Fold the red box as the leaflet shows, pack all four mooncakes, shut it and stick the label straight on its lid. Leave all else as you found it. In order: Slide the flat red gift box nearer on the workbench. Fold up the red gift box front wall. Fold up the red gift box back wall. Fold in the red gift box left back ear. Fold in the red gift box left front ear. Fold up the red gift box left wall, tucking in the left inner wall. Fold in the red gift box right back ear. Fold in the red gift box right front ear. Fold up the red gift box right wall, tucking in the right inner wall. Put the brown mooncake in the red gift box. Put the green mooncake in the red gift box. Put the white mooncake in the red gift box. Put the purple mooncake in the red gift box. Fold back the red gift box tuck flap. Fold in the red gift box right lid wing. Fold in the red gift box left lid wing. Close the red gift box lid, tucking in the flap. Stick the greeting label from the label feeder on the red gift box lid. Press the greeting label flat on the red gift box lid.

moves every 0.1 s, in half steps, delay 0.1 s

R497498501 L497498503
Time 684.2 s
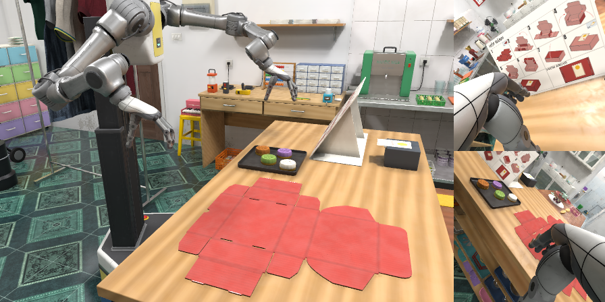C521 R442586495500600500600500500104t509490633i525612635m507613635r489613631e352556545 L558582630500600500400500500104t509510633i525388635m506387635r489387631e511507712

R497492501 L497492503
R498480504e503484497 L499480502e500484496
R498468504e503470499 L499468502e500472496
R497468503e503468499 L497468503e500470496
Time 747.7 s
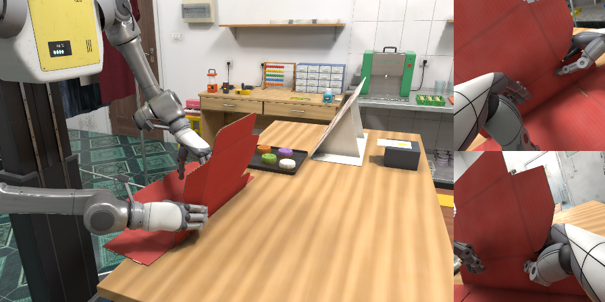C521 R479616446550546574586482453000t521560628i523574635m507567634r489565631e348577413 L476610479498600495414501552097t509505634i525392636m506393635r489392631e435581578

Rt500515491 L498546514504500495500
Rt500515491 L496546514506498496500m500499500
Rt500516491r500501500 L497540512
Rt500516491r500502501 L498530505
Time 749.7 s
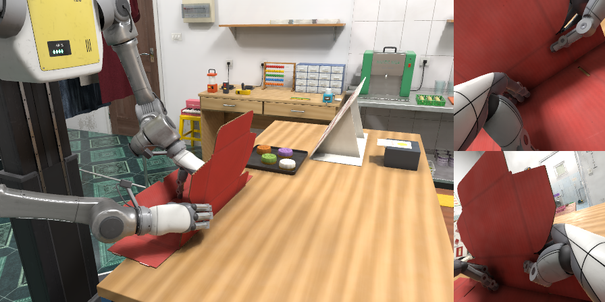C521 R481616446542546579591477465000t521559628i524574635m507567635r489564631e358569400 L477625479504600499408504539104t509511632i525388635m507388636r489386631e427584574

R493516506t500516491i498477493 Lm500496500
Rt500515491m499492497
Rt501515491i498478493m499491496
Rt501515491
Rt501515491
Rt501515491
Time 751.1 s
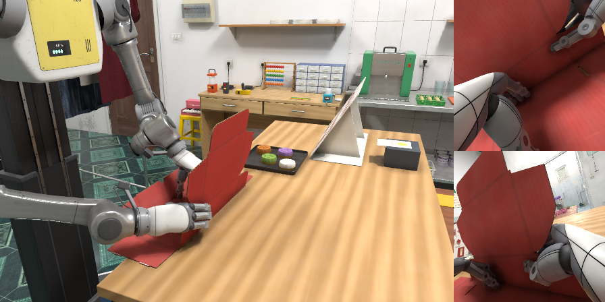C521 R480616446542545578591475466000t521561627i524575635m506568634r489564631e357570401 L477625479502600499408502539104t509510632i525388635m506387634r489386631e427584574

Rt501515491
Rt501515491 Lm500498501
Rt501515491 Lm501498501
R494516504499500502500t501515491 L502512501
Rt501515491
Rt500515491
Rt500515491
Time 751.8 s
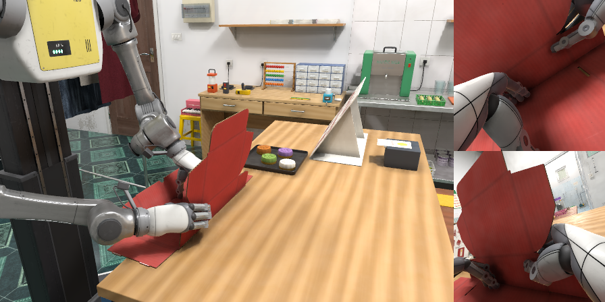C521 R480616446543545578590474465000t521561627i524575635m506568634r489564631e357570402 L477625479503600499408503538104t509510632i525388635m506387635r489386631e427584574

Rt500515491
Rt500515491
Rt500515491
Rt500515491
Rt500515491
R491514505t500515491
R487512505t500515491
R483510508t500515491
R481512509t500515491m500490496 Lm501497501
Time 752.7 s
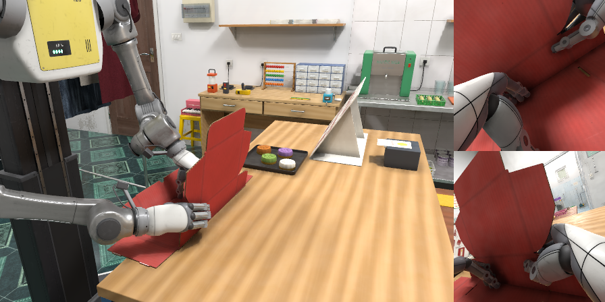C521 R480616446543545578590475465000t521561628i524575635m506569635r489564631e356570402 L477625479503600499408503538104t509510632i525388635m506387635r489386631e427584574

R481514509t501515491r500499500
R483516508t501515490i499479494r500497499
R486516507t501515490r500495498
Rt501515490r500495498
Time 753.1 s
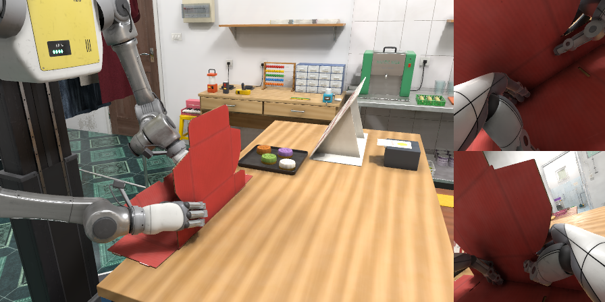C521 R477616447543545578590474465000t521560628i524575635m507571635r488567632e354571402 L477625479503600499408503538104t509509633i525388635m507388636r489386631e427584574

Rt501515491
Rt501515491
Rt501515491 Lm501497499
Rt501515491
Rt501515491
Rt501515491
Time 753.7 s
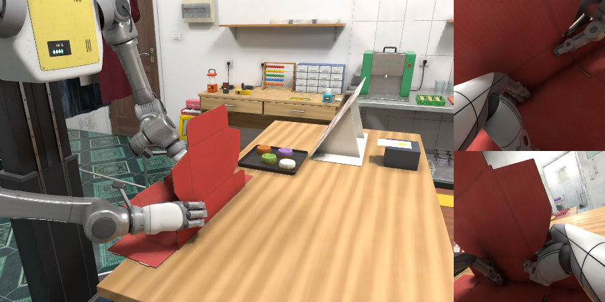C521 R477616447543545578590474465000t521560628i525575635m507571635r488567631e354571403 L477625479503600499408504538104t509509633i525388635m507387636r489386631e427584574

Rt501515491
Rt501515491 Lm501497499
Rt501515490i498478493
Rt501515490
Rt501515491
Rt501515491 Lm500497498
Rt501515491
Rt501515491
Rt501515491
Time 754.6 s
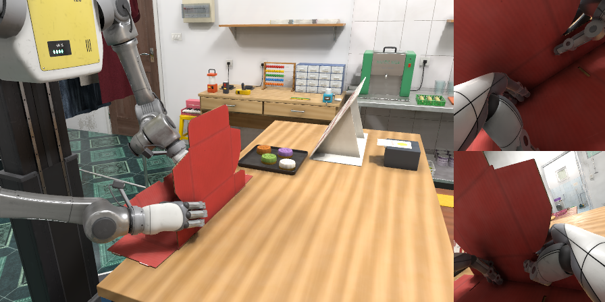C521 R477616447543545578590474465000t521561628i525575635m507571635r488567631e353571403 L476625479503600499408503538104t509509633i525388635m507387635r489386631e427584574

Rt501515491
Rt501515491 L502512501
Rt501515491
Rt501515490
Rt501515490
Rt501515490 Lm500498500
Rt500515491
Rt500515491
Rt501515491
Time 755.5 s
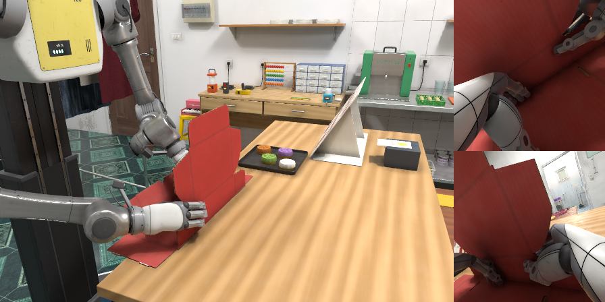C521 R477616447543545578590474465000t521561628i525575635m507571635r488567631e353571403 L476625479503600499408503539104t509509633i525388635m507387635r489386631e427584574

Rt501515491 L502506501t501492503i500505501m500502500r500503500
Rt501515490 L499488502t501490502i500508501m500506500r500506500
Rt501515490 L500462515497498503500t502487501i500510500m500510500r500509500
Rt501515490 L505434548482496505500i500510500m500510500r500510500e498494558
